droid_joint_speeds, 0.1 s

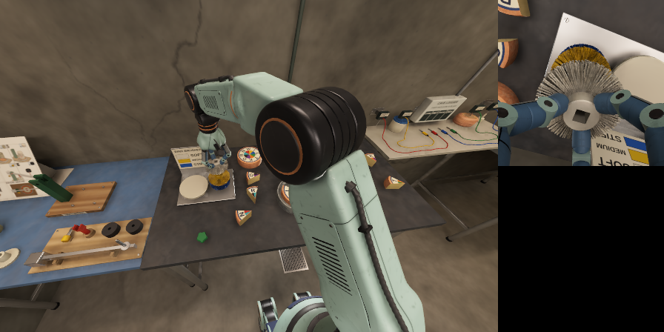R joints -27 30 72 -4 71 -52, 511 258 172, 0 0 -100, 18 98 0, 27, tips 0 -21 145, 18 11 146, -19 12 146. Torso joints 279. Base. Camera 51 198 629, 67 -10 -73, -15 -99 0

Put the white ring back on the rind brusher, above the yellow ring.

[0.00, 0.07, 0.08, 0.00, -0.15, 0.01, 0.91, 0.000, 0.000, 0.000, 0.000, 0.000, 0.000, 0.000, 0.000, 0.000, 0.000, 0.000, 0.000, 0.00]
